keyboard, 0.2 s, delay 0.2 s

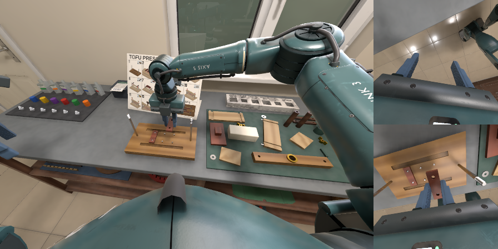R -63 349 342, 1 100 -1, 99 -1 -13, 23. L -452 260 184, 0 100 -1, 73 -1 -68, 76. Base. Camera 481, 0 72 69, 100 0 0

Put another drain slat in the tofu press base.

R> a13 f24 w2 x23
